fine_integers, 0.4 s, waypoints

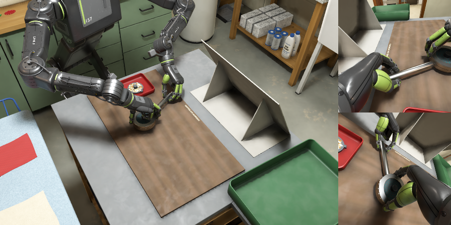R 576 -176 48, 0 -1 -100, 44 90 -1, 87, tips 15 -4 125, 24 98 126, 6 98 125, -10 41 62, -21 40 56. L 549 -8 28, 7 -50 -86, -99 -15 0, 17, tips 15 -32 124, 24 -63 125, 7 -64 125, -10 -43 56, -22 -42 51. Base. Camera 1242 -719 1001, -47 49 -73, 72 69 0
57627,-17552,4780,7099,30572,-210,8653,1490,-370,12534,2358,9792,12585,587,9774,12543,-957,4053,6208,-2057,3950,5616,54893,-809,2759,20804,-17834,5615,1656,1527,-3187,12384,2400,-6268,12464,677,-6417,12502,-1023,-4278,5580,-2193,-4176,5070,0,0,0

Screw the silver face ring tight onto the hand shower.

57610,-17524,4751,15810,27154,-140,7180,1535,720,12711,2297,9010,12725,571,9045,12581,-952,4096,5788,-2054,3952,5387,54913,-729,2596,20801,-17859,5571,152,1728,-5988,11284,2099,-4420,11763,574,-5043,11898,-1033,-4291,5544,-2153,-4177,5077,-19,5,-2
